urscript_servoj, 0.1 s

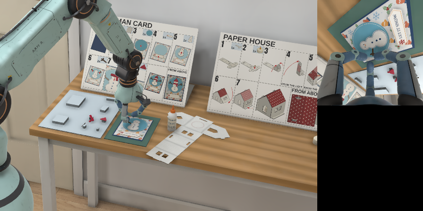R joints 3 45 90 8 29 -151, 560 -17 26, 13 5 -99, -78 63 -7, 16, tips 0 -16 133, 14 9 133, -13 8 132. Torso joints 244. Base. Camera -719 -980 1014, 72 47 -50, 57 -82 5
servoj([0.0519, 0.7894, 1.5656, 0.1360, 0.4976, -2.6348])
rq_move(226)
set_thumb([0.000, -0.016, 0.133])
set_index([0.014, 0.009, 0.133])
set_middle([-0.013, 0.008, 0.132])
set_torso([0.244])
set_base([0.000, 0.000, 0.0000])

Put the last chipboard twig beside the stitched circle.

servoj([0.0515, 0.7823, 1.5696, 0.1357, 0.5011, -2.6341])
rq_move(220)
set_thumb([0.000, -0.021, 0.133])
set_index([0.018, 0.010, 0.133])
set_middle([-0.018, 0.010, 0.133])
